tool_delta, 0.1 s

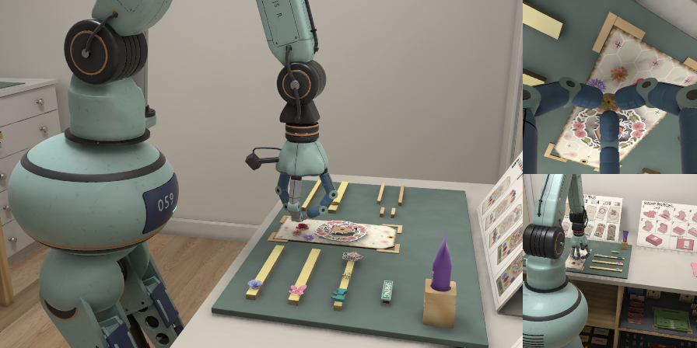R 67 395 984, 0 100 -1, 33 1 95, 15, tips 0 -16 133, 12 6 132, -15 8 133. Base. Camera 446, -1 30 95, 100 2 0

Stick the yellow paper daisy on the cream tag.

R494548506499500500486t500502499i498499498m503498498 B500500500
